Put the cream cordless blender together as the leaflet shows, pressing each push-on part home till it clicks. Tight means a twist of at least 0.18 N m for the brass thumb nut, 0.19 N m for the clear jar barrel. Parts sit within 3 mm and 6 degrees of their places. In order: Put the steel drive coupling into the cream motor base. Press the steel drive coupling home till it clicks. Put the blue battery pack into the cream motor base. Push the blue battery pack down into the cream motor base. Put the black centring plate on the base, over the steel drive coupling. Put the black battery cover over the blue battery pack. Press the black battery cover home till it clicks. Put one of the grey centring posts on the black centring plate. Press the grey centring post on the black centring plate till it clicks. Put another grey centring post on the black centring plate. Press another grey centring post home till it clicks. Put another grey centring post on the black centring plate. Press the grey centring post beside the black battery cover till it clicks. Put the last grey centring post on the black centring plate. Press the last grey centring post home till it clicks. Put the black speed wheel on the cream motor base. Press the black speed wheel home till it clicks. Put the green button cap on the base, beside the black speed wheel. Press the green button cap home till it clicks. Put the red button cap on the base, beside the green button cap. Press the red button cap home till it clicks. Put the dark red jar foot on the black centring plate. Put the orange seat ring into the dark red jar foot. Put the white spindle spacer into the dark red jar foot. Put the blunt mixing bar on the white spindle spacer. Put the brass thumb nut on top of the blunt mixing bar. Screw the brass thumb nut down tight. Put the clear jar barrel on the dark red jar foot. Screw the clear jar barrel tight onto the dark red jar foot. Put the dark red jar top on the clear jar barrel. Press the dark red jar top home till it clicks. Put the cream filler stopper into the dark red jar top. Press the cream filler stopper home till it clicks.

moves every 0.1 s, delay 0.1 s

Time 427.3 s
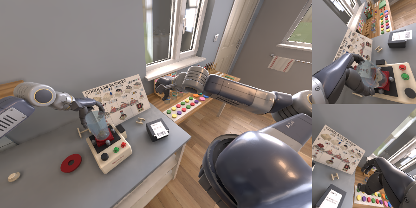C539 R507579368483594529456467584038t515520624i524574626m506574625r490540566l478539560e602551309 L426596343500600500465500406089t516507624i524402625m506403625r490460566l478460559e387556248 E467539

L500499498500510500500t500482502i500509501m501504501r500500497l501500497
Li499510501m501506500
Lt498486501r500500497
Li500511501r500500497l501500498
L501499498500502500500l501499498
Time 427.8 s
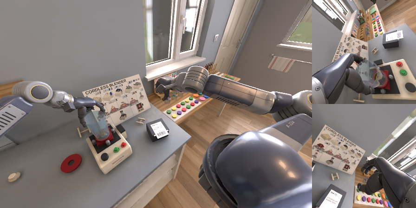C539 R507579368483594529456467584038t515520624i524574626m506574625r490540566l478539560e603551308 L426596343500600500453500412085t517503624i523403625m506404625r490460563l479460556e387559249 E467539

L501499498500507500500t497486501r500500497l500499498
L501499498500513500500
L500499498500516500500r500499497l500500498e505505509
L500499498500516500500
L500499498500516500500r500499498l500499498
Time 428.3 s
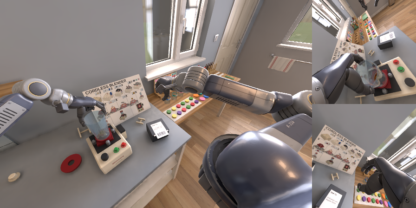C539 R507579368483594529456467584038t515520624i524574626m506574625r490540566l478539560e603551308 L426596343500600500437500422085t517504624i523403625m506404625r490459559l479459553e389561251 E467539

L500499497500516500500
L501499497500512500500t494486501r500499498
L499499498500495500500
Lt490486501r499499499l500500499
hold
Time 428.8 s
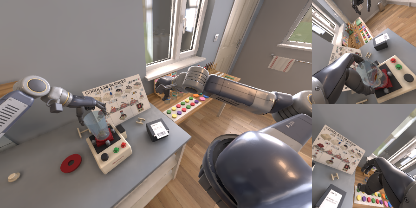C539 R507579368483594529456467584038t515520624i524574626m506574625r490540566l478539560e603551308 L426596343500600500430500428085t516504624i524403625m506404625r490458556l478458551e390562253 E467539

Lt496486501r500499500
hold
L499499498500504500500
L500499497500510500500
L501499497500515500500
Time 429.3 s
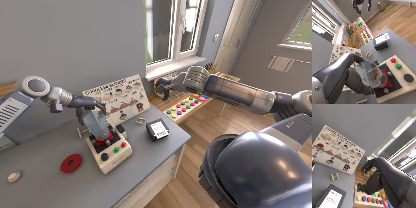C539 R507579368483594529456467584038t515520624i524574626m506574625r490540566l478539560e602551308 L426596344500600501428500430085t516504624i523403625m506404625r490457556l478458551e390562253 E467539

L501499497499517500500
L500499497500498500500
hold
hold
Lt503487501
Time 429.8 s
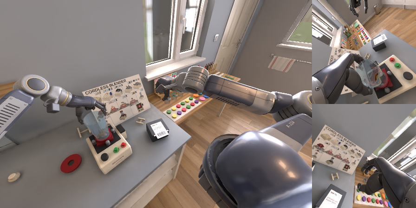C539 R507579368483594529456467584038t515520624i524574626m506574625r490540566l478539560e602551308 L426596344500600501425501434084t511503624i524403625m506404625r490457556l478458551e391563254 E467539

hold
hold
L501499497500507500500t504487502
L502500496499513501500
L502500496499515501500
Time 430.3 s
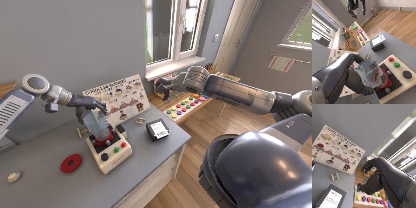C539 R507579368483594529456467584038t515520624i524574626m506574625r490540566l478539560e602551308 L426596344500600501420501439084t515503624i523403625m506405625r490457556l478458551e392563255 E467539

L501500496499516500500t497486501
L500499498500499500500
Lt494487501i504511502
hold
hold
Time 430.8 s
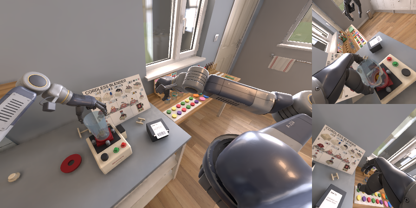C539 R507579368483594529456467584038t515520624i524574626m506574625r490540566l478539560e603551308 L426595344500600501417500444083t514502624i523403625m507405625r490457556l478458551e394564258 E467539

Lt500488501m499504500
hold
L501500496500506500500
L501500494500512501500
L502501495499515501500
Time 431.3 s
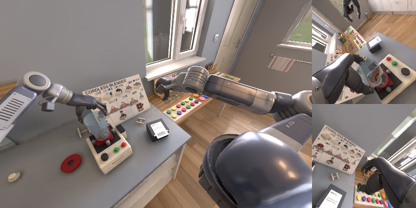C539 R507579368483594529456467584038t515520624i524574626m506574625r490540566l478539560e603551308 L426595344500600501414501448083t516502624i522402625m505405625r490457556l478458551e394564258 E467539

L502501495499516500500
L500500496500513500500t496488501i502513501
L500500497500509500500
L500500497500507500500t492487500i501511501
L499499498500500500500
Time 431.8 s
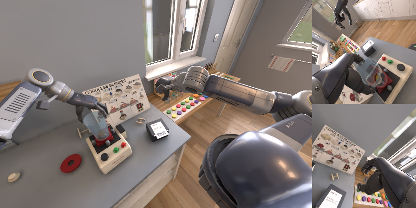C539 R507579368483594529456467584038t515520624i524574626m506574625r490540566l478539560e602551308 L426596343500600500406500466084t519503624i523403625m504406625r490457556l478458551e398563263 E467539

hold
Lt491487501i501512502m502503501
hold
L500499498
Lt494489501i501511501m501504500
L499500497500501500500t497495501i501505501m501502500
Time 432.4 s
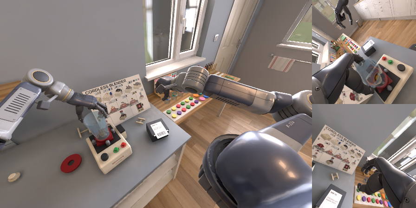C539 R507579368483594529456467584038t515520624i524574626m506574625r490540566l478539560e602551308 L426596343500600500407500464084t516503624i524403625m505405626r490457556l478458551e398563263 E467539

L499500497500500500500t501500500i500499500m500499500
L499500497500492500500t500501500i500498500m500498500
L499500497500481500500t500502500i500497500m500497500
L499500497500469500500t500504500i500496500m500496500e480503476
L500500498500459500500t500508499i500493499m500491500r500502502l500501501
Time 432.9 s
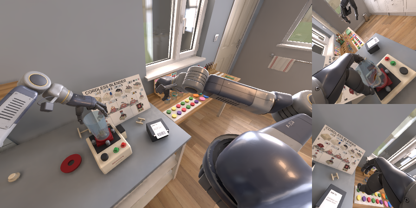C539 R507579368483594529456467584038t515520624i524574626m506574625r490540566l478539560e602551308 L426596343500600500417500445091t516506624i524399625m505401626r490457556l478458551e395565259 E467539

L500499498501456500500i500495499m501491499r500501504l501502505
L501498498501459500500l500501504e488487483
L501499499500470499500t499500500i500501500m501499500r500501507l500501503
L501499500500486499500r500501505l500500502
L500499499r500501505
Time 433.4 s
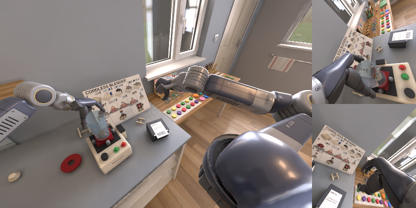C539 R507578368483594529456467584038t515520624i524574626m506574625r490540566l478539560e602551309 L426596343500600500470500405096t516513623i524394624m506393625r490459563l478460555e387560248 E467539

Ll501500502
hold
Lt500496501i500509501m500505500l501501503
L500500499
Li500508501l500500502
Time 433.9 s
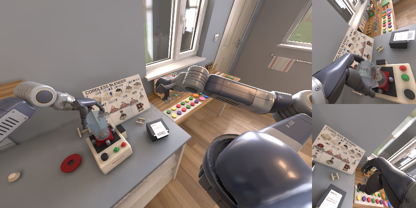C539 R507578368483594529456467584038t515520624i524574626m506574625r490540566l478539560e602551309 L426595343500600500471500404096t515510624i524400625m506396625r490460566l479461558e387560248 E467539

L499500499500501500500t500493501i500501501m500505500
L499499498500503500500
L500499497500506500500t500497500m500505500
L500499498500510500500t499500500m501500500
L500500499500514500500t499496501i500504501m500502500r500500499l500500499
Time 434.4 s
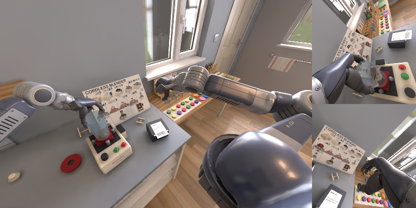C539 R507578368483594529456467584038t515520624i524574626m506574625r490540566l478539560e602551309 L426596343500600500464500407089t516505624i524400625m506401625r490460566l479461560e387561248 E467539

L501500498500513500500t499491502i500506501m500504500r500500497l500500497
Lt500487502i500507501m500506500l501500497e501501501
Lr500500497
Lt499489501r500500497l501499498
Ll500500498
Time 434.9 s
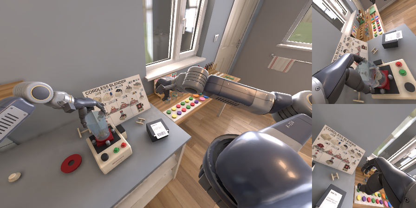C539 R507579368483594529456467584038t515520624i524574626m506574625r490540566l478539560e602551308 L426596343500600500452500412086t516503625i524401625m506402625r490460563l479461557e388563250 E467539

L500499499501504500500r500500497l500500498
L500499499500511500500t498490501r500500497l500500498
L500499498500515500500
L499499498500516500500t494490501r500499497l500499498
L499499499500514500500t491490501l500499498
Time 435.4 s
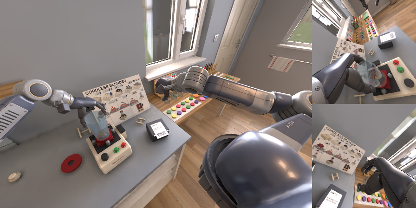C539 R507579368483594529456467584038t515520624i524574626m506574625r490540566l478539560e602551309 L426596343500600500439500421086t520503625i524402625m505402625r491460559l479460553e389564251 E467539

L499500499500510500500
L500499498500497500500t488489500m502505500r499499499l500499499
Lt493489501l500499499
Lt497489501r499499499
Lt500490501r500498499
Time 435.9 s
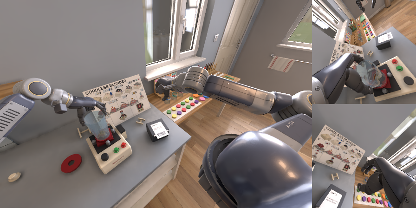C539 R507579368483594529456467584038t515520624i524574626m506574625r490540566l478539560e602551308 L426596343500600500436500423086t512503625i524402625m506402625r490459556l478458551e390565252 E467539

hold
L500499498500503500500
L500499499500509500500
L500499499500514500500
L501499498500516500500
L501499497499515500500
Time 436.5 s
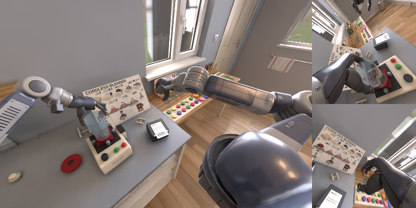C539 R507579368483594529456467584038t515520624i524574626m506574625r490540566l478539560e603551308 L426596343500600500428500431086t517503625i523401625m505402625r490457556l478458551e391566254 E467539

L501499497500511500500
L500499499500508500500t494490501
L499499499500506500500
L499499499500506500500t491489501
L499499499500506500500
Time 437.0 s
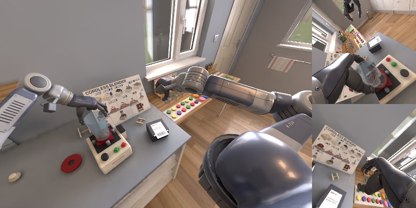C539 R507579368483594529456467584038t515520624i524574626m506574625r490540566l478539560e602551309 L426596343500600500417500445085t518503625i524403626m506402625r490457556l478458551e394566258 E467539

L500499499500507500500
L499500499500510500500t490489501m502505501e507493508
L499500499500510500500
hold
L500500498500503500500
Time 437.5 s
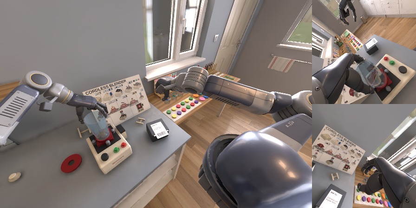C539 R507579368483594529456467584038t515520624i524574626m506574625r490540566l478539560e602551309 L426596343500600500410500456086t514503625i524402625m506402626r490457556l478458551e396564261 E467539

hold
L500499498500500500500
Lt496489501i501505501
hold
hold
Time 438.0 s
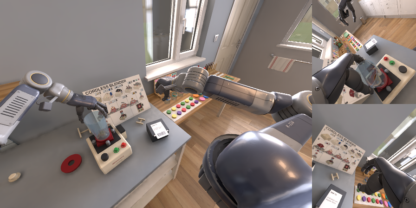C539 R507579368483594529456467584038t515520624i524574626m506574625r490540566l478539560e602551308 L426596343501600500410501456086t513503625i524402626m506402626r490457556l478458551e396564261 E467539

hold
L500499497500506500500t498489501
L501500497500512501500
L501500497500514501500
L501499497500514500500
L500499498500510500500
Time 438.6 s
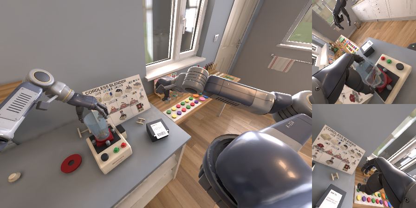C539 R507579368483594529456467584038t515520624i524574626m506574625r490540566l478539560e602551308 L426596343500600500405500470086t516503625i524402626m507402626r490457556l478458551e399563264 E467539

L500499499500506500500t493490501i499505501
L500499499500505500500
L500500499501504500500
L500500499501504500500
L500499499500504500500
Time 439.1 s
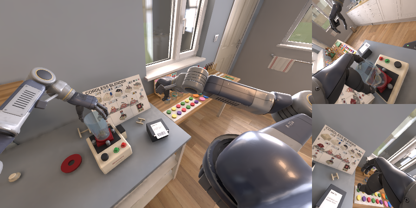C539 R507579368483594529456467584038t515520624i524574626m506574625r490540566l478539560e602551309 L426596343500600500402500479086t517503625i523402626m507402626r490457556l478458551e402562267 E467539

hold
L500500499500502500500t491489501i501505501
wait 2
L500500498500501500500t495495501i500503501m500503500
L500500498500499500500t501500500i499500500m500501500
L500499498500491500500t500501500i500498500m500498500
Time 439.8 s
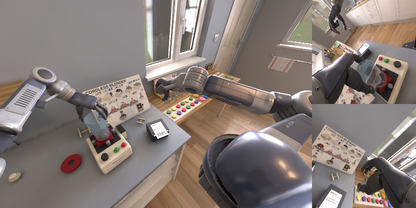C539 R507579368483594529456467584038t515520624i524574626m506574625r490540566l478539560e602551309 L426596343500600500402500480087t517504625i524402626m506402626r490457556l478458551e403562268 E467539

L500500498500481500500t500502500i500497500m500497500e482505484
L500500498500470500500t501503500i500496500m500496500
L500499498500461500500t500505499i500495499m500494500r500501502l500501501
L500499497501457500500t500505499r500503503l501503503e476502470
L500499498501456500500t499504499r500501505l500502505
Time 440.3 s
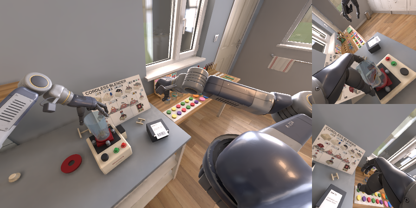C539 R507579368483594529456467584038t515520624i524574626m506574625r490540566l478539560e603551308 L426597343499600499420499440096t517509624i524397625m506397626r490457556l478458551e393565257 E467539

L500499498500461499500t499502499m500498499r500501503l500501503
L501499499500469499500t499500500r500499505l500500502e494485490
L501499499500482499500r500501505l501500502
Lr500501505
hold
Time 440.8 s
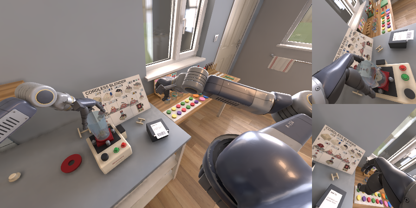C539 R507579368483594529456467584038t515520624i524574626m506574625r490540566l478539560e602551309 L426596343500600500471500404096t516512623i524395624m506393625r490459563l478461556e387559248 E467539

Ll500500502
Lt500495501i500503501m500505500l500500503
L499499499i500504501m500506500
L499500499i500506501m500506500
Lt499494500i500505500m500506500
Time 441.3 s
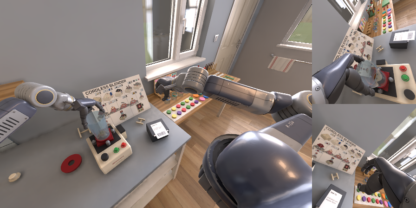C539 R507579368483594529456467584038t515520624i524574626m506574625r490540566l478539560e602551309 L426596343500600500471500404094t515508624i524398625m506398625r490460566l479461560e387559248 E467539

L499500499500501500500t500494500i500505500m500506500
L499499498500504500500t500494500i500499500m500506500
L500499498501508500500t500496501i500501501m500502501
L500499498501512500500t499493502i500505501m500504501r500500498l500500498
L500499498500515500500t498488502i500508501m501506500r500500497
